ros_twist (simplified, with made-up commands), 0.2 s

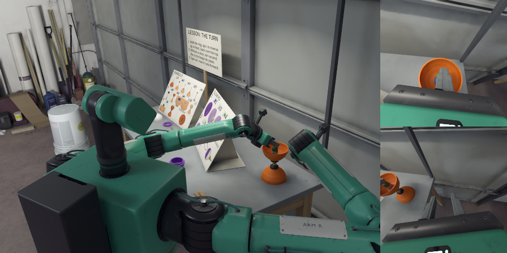R 608 -407 222, 69 -15 -71, -19 -98 1, 36. L 781 -192 172, 64 -46 -61, -59 -81 0, 0. Base. Camera -468 -586 871, 76 50 -42, 52 -85 -7

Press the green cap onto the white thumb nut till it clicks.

right_twist: {linear: {x: 0.000, y: 0.000, z: 0.000}, angular: {x: 0.00, y: 0.00, z: 0.00}}
right_gripper: {position: 0.036}
left_twist: {linear: {x: 0.002, y: -0.001, z: -0.015}, angular: {x: 0.01, y: 0.00, z: 0.01}}
left_gripper: {position: 0.000}
cmd_vel: {linear: {x: 0.000, y: 0.000}, angular: {z: 0.00}}
